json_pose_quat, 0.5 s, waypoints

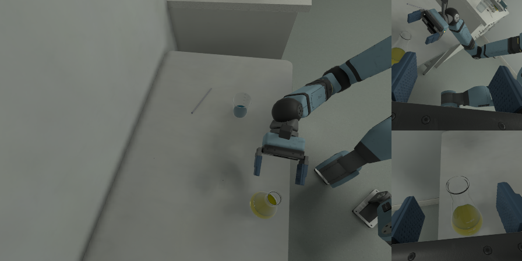R 607 -276 164, 70 67 -26, 69 -72 0, 94. L 615 11 345, -28 -94 -19, -88 18 44, 94. Camera 808 -252 690, -16 -43 -89, -84 53 -10
{"right": {"position": [0.607, -0.276, 0.164], "rotation": [0.226, -0.736, -0.297, -0.565], "gripper": 0.094}, "left": {"position": [0.615, 0.011, 0.345], "rotation": [0.585, 0.589, -0.497, 0.253], "gripper": 0.094}}

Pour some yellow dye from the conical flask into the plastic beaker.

{"right": {"position": [0.639, -0.245, 0.093], "gripper": 0.081}, "left": {"position": [0.616, 0.011, 0.345]}}
